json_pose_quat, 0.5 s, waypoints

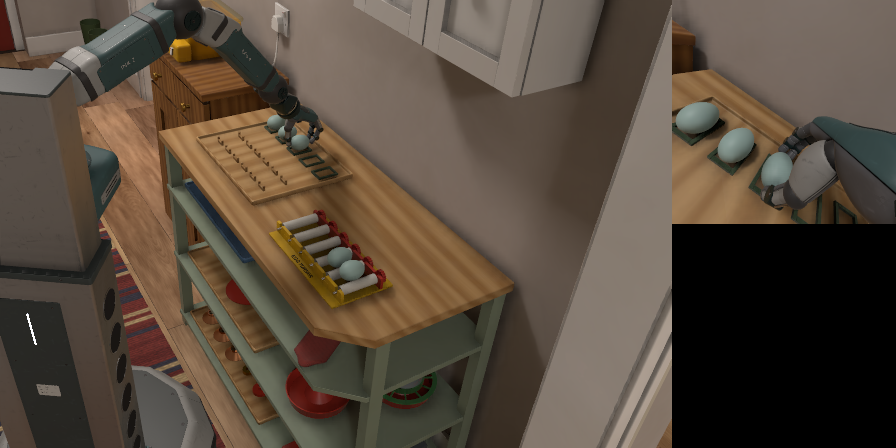R 618 -431 41, 16 12 -98, 58 -81 0, 51, tips 15 15 124, 21 81 126, 4 81 126. Base. Camera -1063 -580 976, 81 1 -59, 6 -100 6
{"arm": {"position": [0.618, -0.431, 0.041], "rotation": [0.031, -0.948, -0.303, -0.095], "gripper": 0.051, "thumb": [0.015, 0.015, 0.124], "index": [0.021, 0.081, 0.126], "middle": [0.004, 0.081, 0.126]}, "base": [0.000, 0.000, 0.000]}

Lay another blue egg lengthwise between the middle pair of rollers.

{"arm": {"position": [0.557, -0.446, 0.115], "rotation": [0.008, -0.947, -0.315, -0.066], "gripper": 0.036, "thumb": [0.015, 0.022, 0.124], "index": [0.021, 0.075, 0.125], "middle": [0.004, 0.077, 0.125]}}
